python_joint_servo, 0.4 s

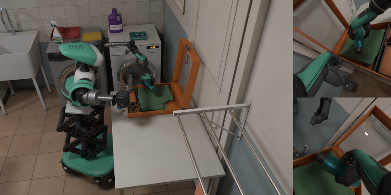R joints 106 26 -93 109 39 -66 72, 559 69 154, 33 7 -94, 86 38 33, 50, tips 15 13 124, 21 78 125, 4 78 125, -12 78 122, -28 82 109. L joints 105 76 -77 112 95 -67 4, 516 261 203, 0 -1 -100, -84 54 -1, 31, tips 15 -24 124, 21 -70 125, 4 -70 125, -12 -70 121, -28 -72 109. Torso joints 186. Base. Camera 371 -1726 1418, 7 78 -62, 99 -10 -1
right.servo_j([1.843, 0.448, -1.624, 1.901, 0.686, -1.156, 1.253])
right.gripper.move(0.050)
right.move_thumb(0.015, 0.013, 0.124)
right.move_index(0.021, 0.078, 0.125)
right.move_middle(0.004, 0.078, 0.125)
right.move_ring(-0.012, 0.078, 0.122)
right.move_little(-0.028, 0.082, 0.109)
left.servo_j([1.831, 1.329, -1.349, 1.953, 1.655, -1.174, 0.073])
left.gripper.move(0.031)
left.move_thumb(0.015, -0.024, 0.124)
left.move_index(0.021, -0.070, 0.125)
left.move_middle(0.004, -0.070, 0.125)
left.move_ring(-0.012, -0.070, 0.121)
left.move_little(-0.028, -0.072, 0.109)
torso.move(0.186)
base.move(0.000, 0.000, 0.000)

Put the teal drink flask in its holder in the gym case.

right.servo_j([1.906, 0.263, -1.553, 1.945, 1.019, -1.558, 1.518])
right.gripper.move(0.035)
right.move_thumb(0.016, 0.049, 0.115)
right.move_index(0.021, 0.058, 0.121)
right.move_middle(0.005, 0.067, 0.123)
right.move_ring(-0.012, 0.072, 0.121)
